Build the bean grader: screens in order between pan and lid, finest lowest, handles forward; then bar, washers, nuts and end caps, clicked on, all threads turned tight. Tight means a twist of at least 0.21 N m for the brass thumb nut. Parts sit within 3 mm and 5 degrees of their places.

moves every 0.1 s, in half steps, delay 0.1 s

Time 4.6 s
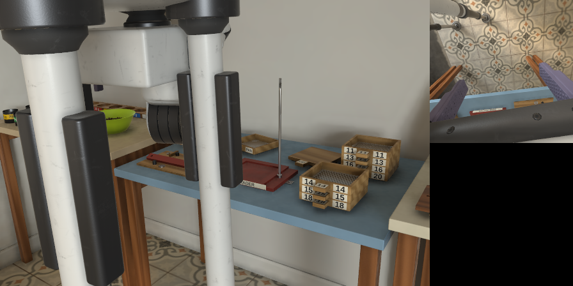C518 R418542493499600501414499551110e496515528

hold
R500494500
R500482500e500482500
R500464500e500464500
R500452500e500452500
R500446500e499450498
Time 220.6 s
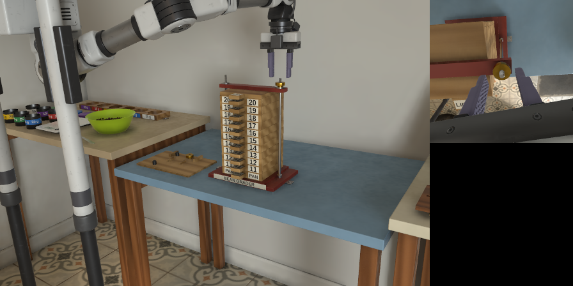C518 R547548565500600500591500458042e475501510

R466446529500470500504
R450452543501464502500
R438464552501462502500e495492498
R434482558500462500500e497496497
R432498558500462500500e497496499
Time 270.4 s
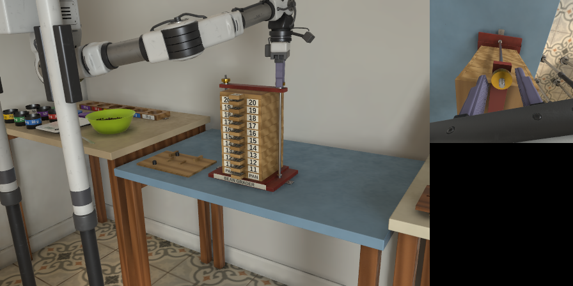C518 R547557564500600500494500400042e480519507

R500500500501394502500
R500498500500416500500
R500500500500458500500
R500500500
hold
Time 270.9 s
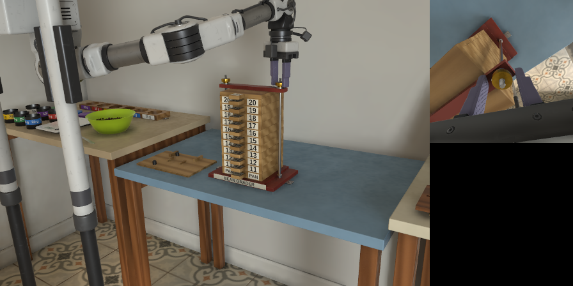C518 R548557564500600500549500413042e480520507

R500500500500500500460
R500500500500500500460e497494497
R500500500500500500460
R500500500
R501500502500500500470
hold
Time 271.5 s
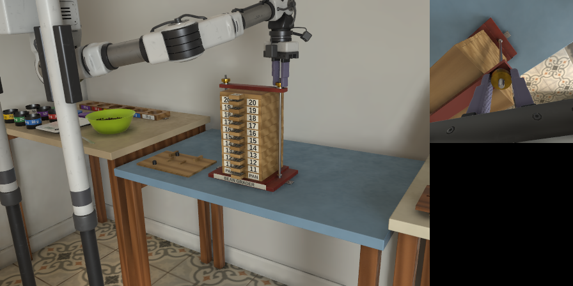C518 R548557564500600499549500413028e480519507

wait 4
R499502503500546500500
R499502503499592498500e500496500
R499502503499612498500
R499500503499610498500
R500500500500474500500e499502498
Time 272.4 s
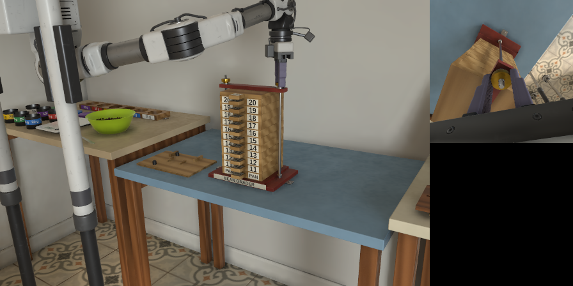C518 R548557564500600500491500400028e480519507

hold
hold
hold
hold
R501500502500542500500
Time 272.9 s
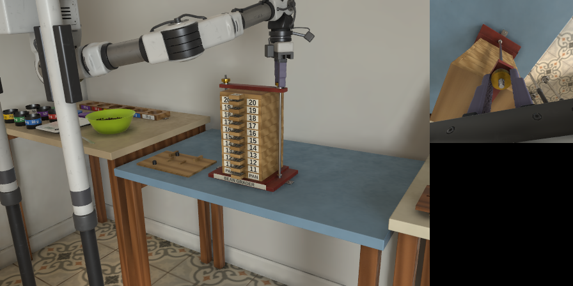C518 R548557564500600500512500401027e480519507

R500500500500584500500e501496502
R500500500499602498500
R500500500497596499500
R500500500497576499500e499494503
R500500500500554500500
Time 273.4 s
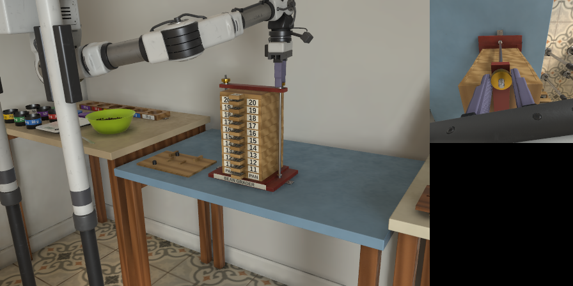C518 R548557564500600499446499416029e480518507

R500500500500528500500
R500500500500512500500
hold
hold
R500500500500502500515
hold
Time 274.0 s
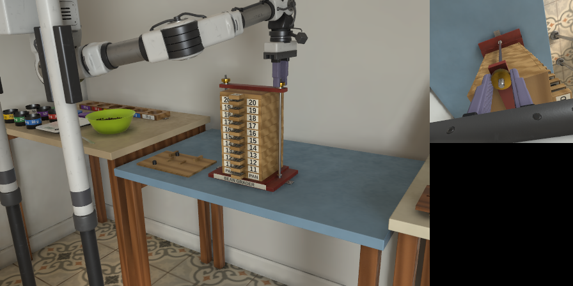C518 R548557564500600500433500426027e480518507

hold
hold
hold
hold
R500496500
R500478500
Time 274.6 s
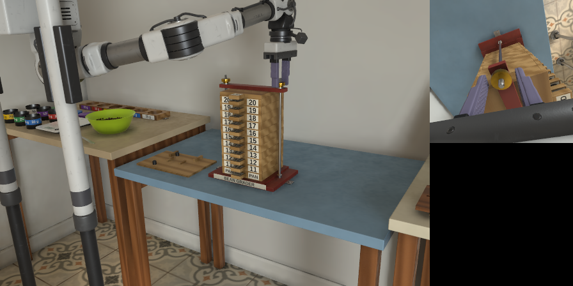C518 R548557564500600500432500426042e480518507

R501458502500502500500
R496450501500504500500
R486452503500510500500e494470502
R462452512500518500500e486468484
R433454520500524500490
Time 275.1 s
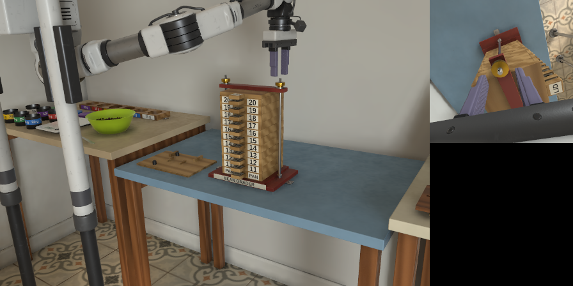C518 R546547565500600500428500430042e478511507

R409474526500528500500e481480460
R400498529500530500500e472470453
R396520531498530501500e474474456
R396532531499530503500e481488464
R398544530501532502500e487502471
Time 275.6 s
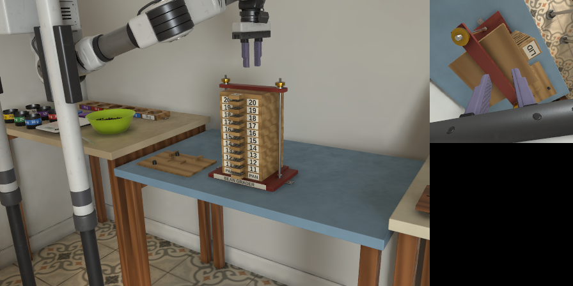C518 R521544572501600499413500451032e473505497

R401550531500532500500e489504474
R403554532500530500500e497512486
R408556535501530502500e506526494
R413562537501532502500e510524503
R416566538501532502500e510514511
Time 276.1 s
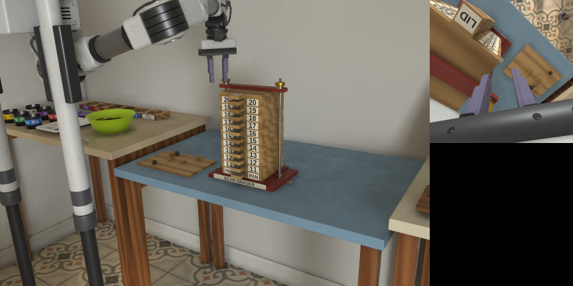C518 R496558581500600499403500477032e472509494

R419568540500532500500e512512517
R421570541500532500500e516512526
R423574540500532500500e518514534
R427574539500532500500e520516539
R426574537500530500500e522520545
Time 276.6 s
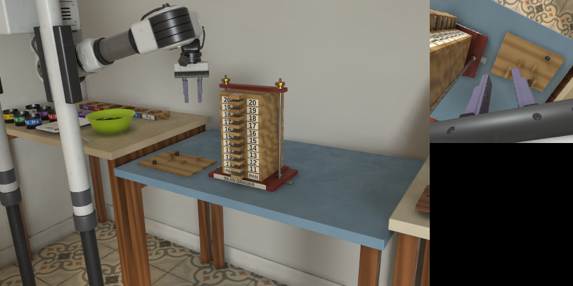C518 R475577591500600499400500506032e477512502

R426574537502530499500e522520550
R428576536502530499500
R429576538500530500500
R429578538500530500500
R430578536500530500500e518540574
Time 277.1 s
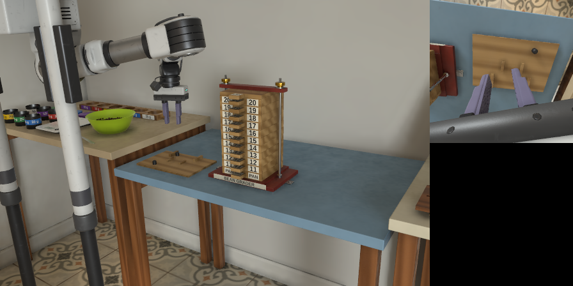C518 R456597601500600499406500533032e483520518

R433580532502532499500e513544572
R437582533502532499500e509554573
R450578526500528500500e506556559
R462568520500522500500e502548548
R480550509500516500500
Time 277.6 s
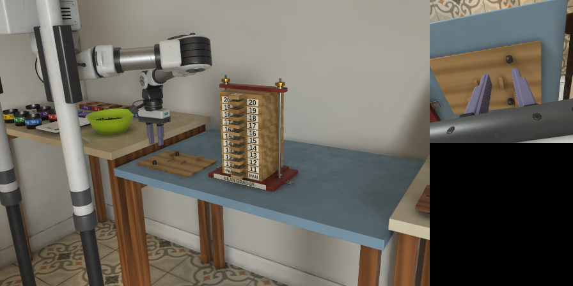C518 R441618609500600499418500557032e485533536

R492534503
R498518501500504500500
R500506500
hold
hold
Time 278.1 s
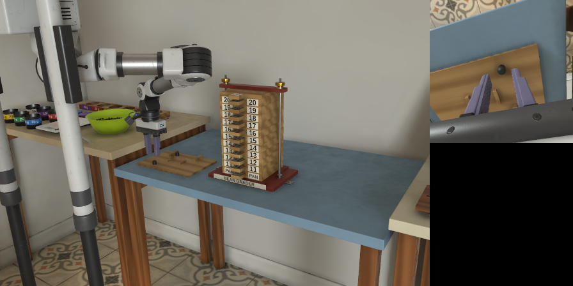C518 R439625610500600499421500562032e485536538

R501514502502500499500
R501528504
R501536502
R501536502
R500528500
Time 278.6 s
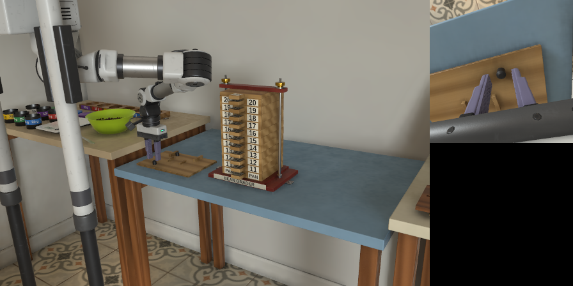C518 R439631611500600500422500562032e484541538

R500518500
hold
R500502500
R500500500500498500468
hold
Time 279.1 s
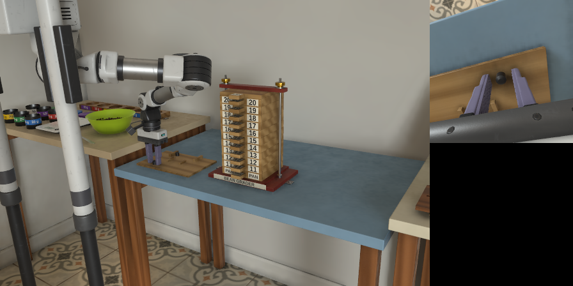C518 R439634610500600500421500562032e484542539

hold
hold
hold
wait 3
R500482500e503482497
R500462500500502500500e502474495
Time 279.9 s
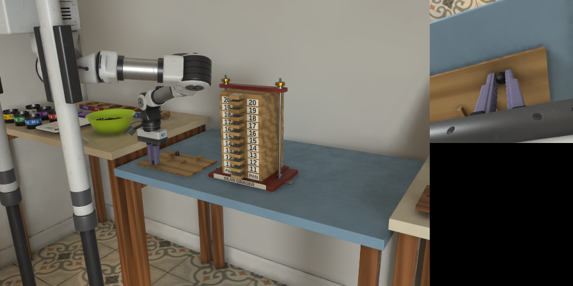C518 R439633610500600500421500561014e484541539

R502450499500508500500e503468490
R502448499500514500500
R510434499500524500500
R516416496500530500500
R523406494500534500500e499452467
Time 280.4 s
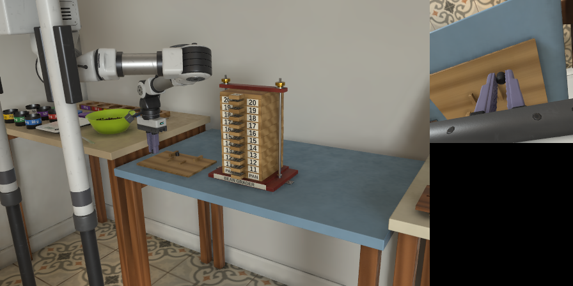C518 R440618610500600500430500571014e485533534

R529406492500536500500e495446468
R535406492500538500500e494444460
R541408490498538501500
R547408489498538501500
R549408489499538498500
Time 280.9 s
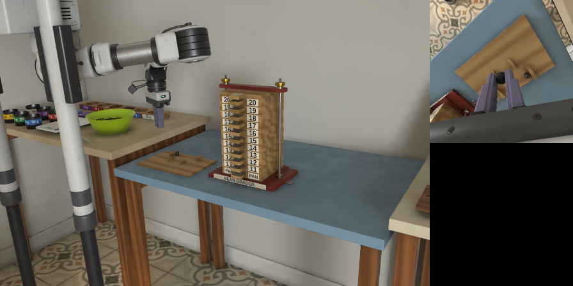C518 R449593608500600500457500590014e483519523

R551410488499536498500e485450463
R553410487500536500500e482448466
R553412487498538501500
R553414487498538501500
R555416487500536500500
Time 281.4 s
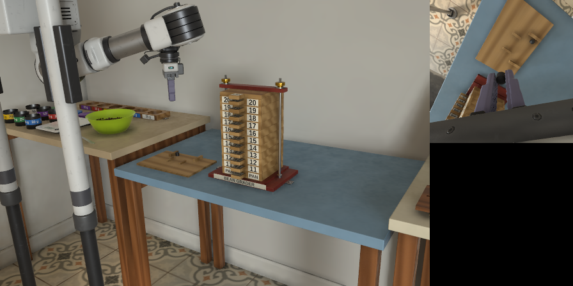C518 R462569604500600500490500599014e479507514

R559416485499536498500
R560418485499536498500e479456482
R562422484500538500500
R566428483500538500500
R574436482497536499500e499500498
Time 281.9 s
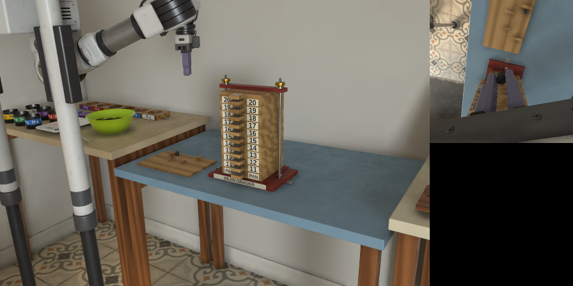C518 R478547600500600500523500597014e474498509

R582448481499536498500e505510502
R588468479500536500500e503504501
R589494477500536500500
R582518479499534498500
R559536485499528498500
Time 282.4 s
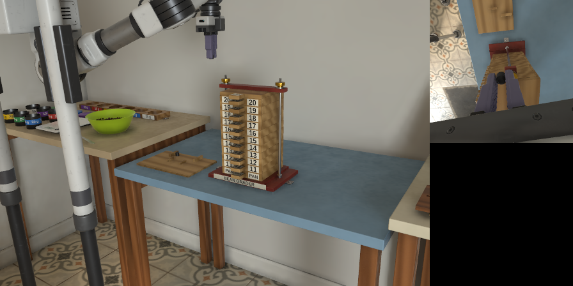C518 R500538595499600500554500584014e475500510

R533542492499520498500
R514540497499512498500e503510497
R504532499
R500518500
hold
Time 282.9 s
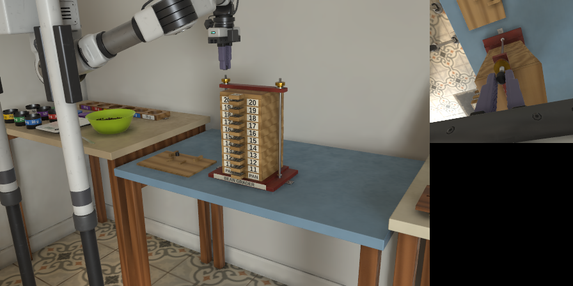C518 R507548593500600500565500576014e476503509

hold
hold
R500502500
R500508500
R500512500
R500512500
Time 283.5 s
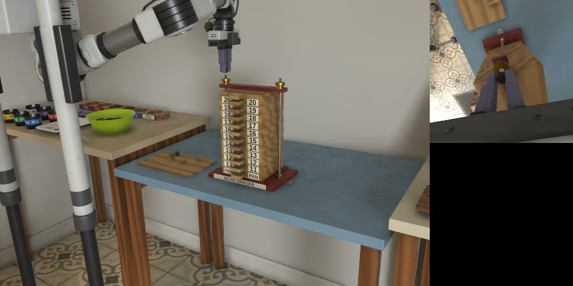C518 R507549593500600500564500576014e476504509

R500512500
R500512500
R500512500
R500512500
R500512500
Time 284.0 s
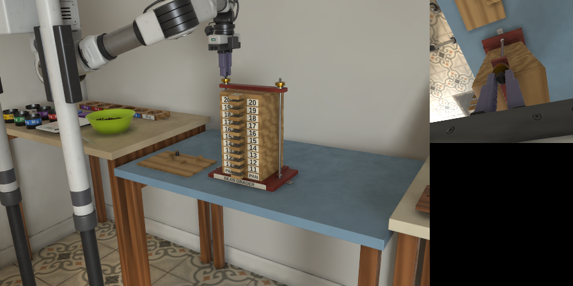C518 R507552593500600500564500576014e477505508

R500512500
hold
R501502502
R500502500
R500502500
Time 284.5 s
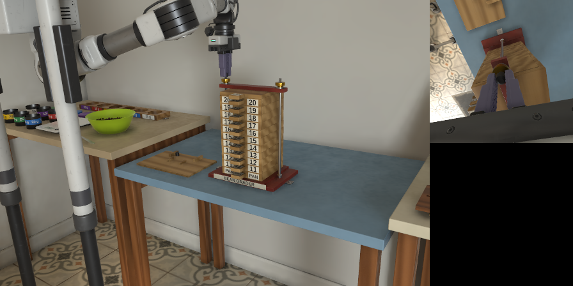C518 R507552593500600500564500576014e477506508

hold
hold
hold
R500502500500500500510
hold
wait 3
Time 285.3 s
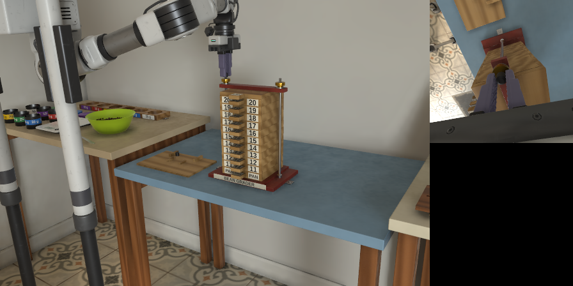C518 R507553593500600500564500576024e477506508

hold
R500498500
R500486500
R500472500500500500476
R500476500
hold
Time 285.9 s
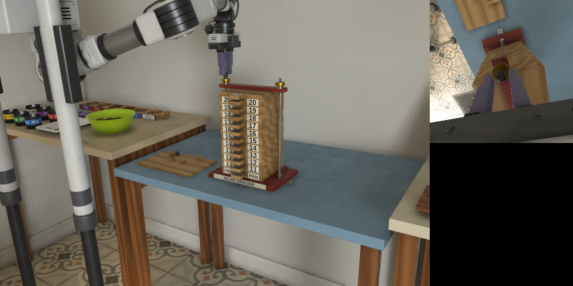C518 R507549593500600500564500576024e476504509

R500500500
hold
hold
hold
R500506500
R500512500
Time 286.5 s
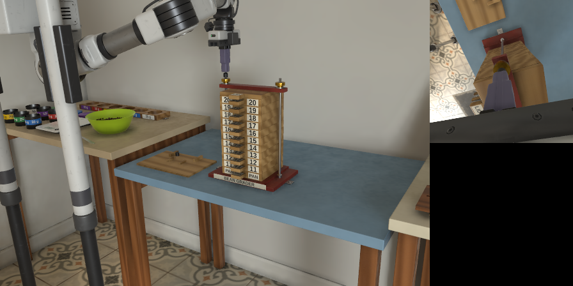C518 R507549593500600500564500577000e476504509

R500516500
R500520500
R500528500
R500532500499500503500
hold
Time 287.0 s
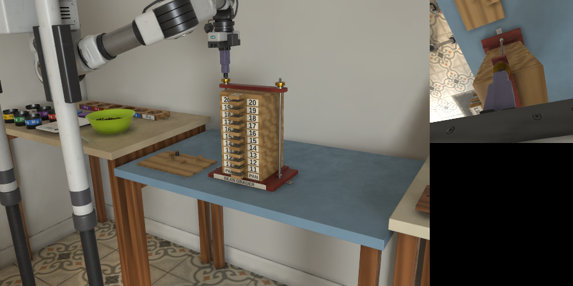C518 R507550593501600501564499576000e477505508

hold
R500510500
R498488501499500503532e497488503
R487466511499498503500e495478510
R470452523500496500500e494470519
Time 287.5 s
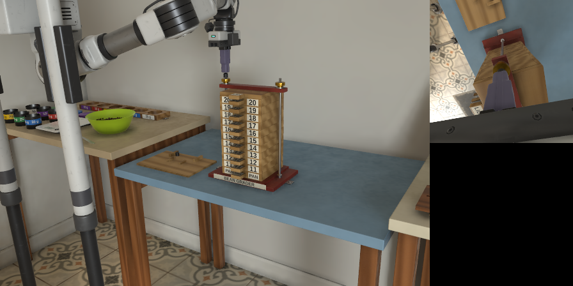C518 R507548594500600500564500576000e477505509

R448472540500494500500
R436504553500494500500
R433540556500494500500
R437564550500494500500e513516531
R443578544500494500500e515524529
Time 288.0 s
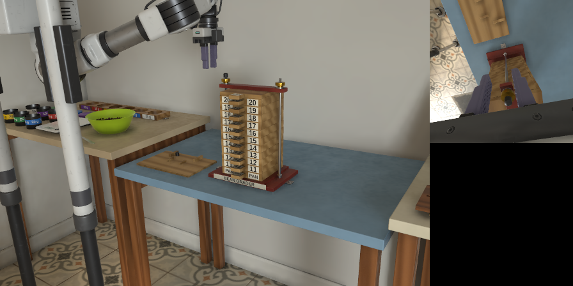C518 R490550606500600500560500580032e478503517

R449584542e515528531
R454590538500498500500e515534531
R457592534500498500500e515538531
R457592534e514540533
R456592533503498501500e512540534
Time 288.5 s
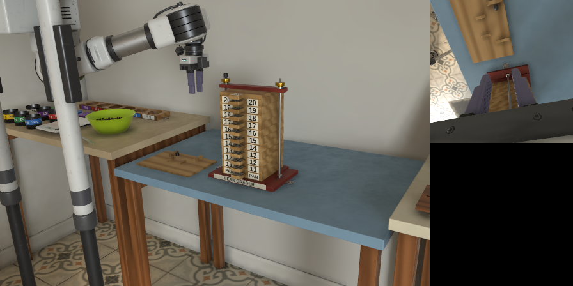C518 R478574616500600499558501581032e482512526

R458594532
R462594531500498500500
R460594531
R460594529e504544547
R461594529e502542546
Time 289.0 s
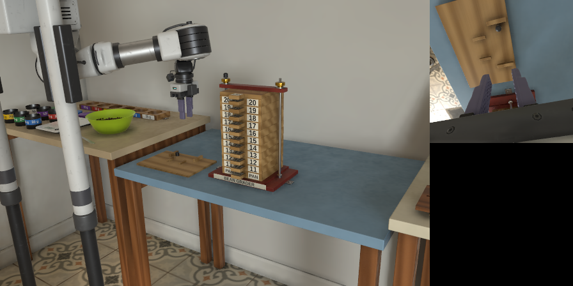C518 R467599625499600499557501582032e484524537

R463594528
R465592527502498499500
R470586523
R480566516e494536532
R488546508
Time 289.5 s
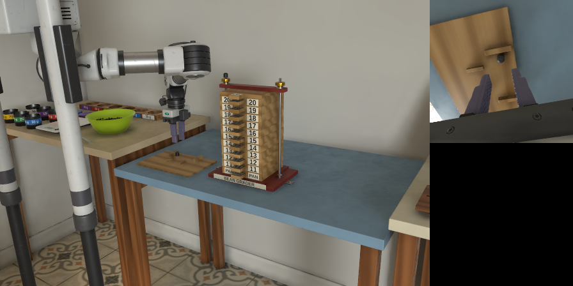C518 R459622631500600499556501583032e484536548

R495524504
hold
R502500499
hold
hold
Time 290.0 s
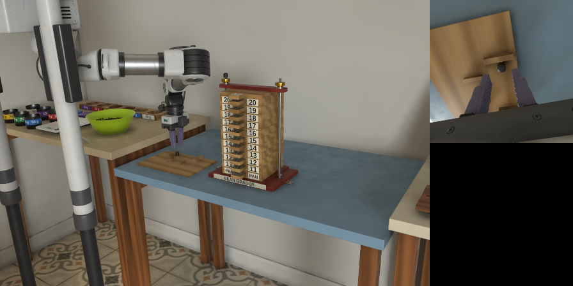C518 R459625631500600500556500583032e483538548

hold
R500514500
R500528500
R500536500
R502534499
R502526499
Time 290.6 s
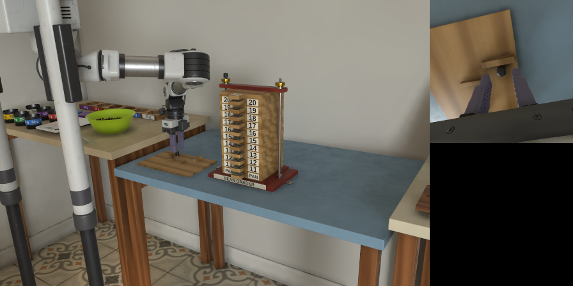C518 R459631632500600500556500583032e483542549

R500518500
Re499498504
hold
hold
R498500501500500500468
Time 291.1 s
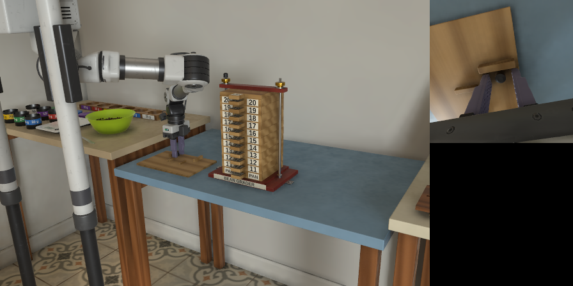C518 R459634632500600500556500583032e483543550

hold
hold
hold
hold
hold
